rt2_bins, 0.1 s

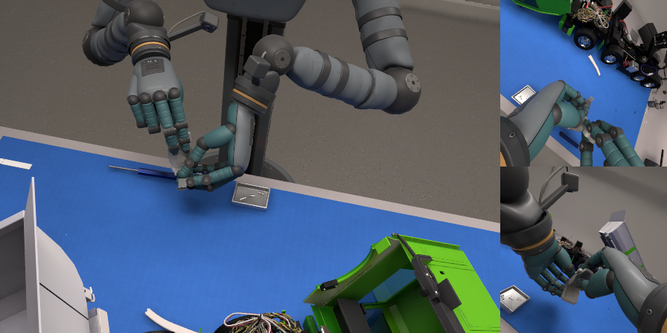R 493 -37 134, 52 36 -78, 77 19 61, 0, tips 15 39 123, 23 53 126, 6 53 125, -10 43 56, -22 42 51. L 520 -23 103, 38 -82 -42, -59 -57 57, 0, tips 15 -49 120, 20 -58 127, 4 -55 127, -14 -53 124, -29 -49 109. Camera 1037 115 747, -65 -5 -76, -18 98 9

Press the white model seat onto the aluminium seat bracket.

0 128 128 128 128 128 128 255 128 128 128 128 128 128 128 128 128 128 128 128 128 128 128 130 130 126 128 128 128 254 128 128 128 128 128 128 128 128 128 128 128 128 128 128 128
